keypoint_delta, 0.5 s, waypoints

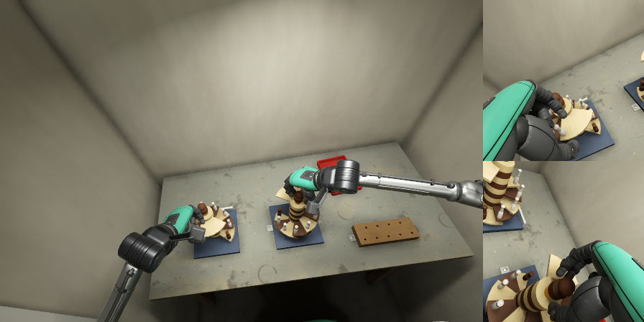R 100 668 362, 1 100 1, -72 1 70, 36, tips 15 21 124, 23 72 125, 7 72 125, -10 40 66, -21 39 59. L -181 605 245, 26 97 3, 11 0 -99, 20, tips 15 -22 124, 15 -71 125, 6 -43 74, -10 -41 66, -21 -39 59. Base. Camera 1741, -9 79 61, 99 12 0

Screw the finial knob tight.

R500501502514499550485500448t500500500i500500500m500500500r500500499l500500500 L499501500500499504501499495t500500500i500501500m500500500r500500499l500500500 B500500500
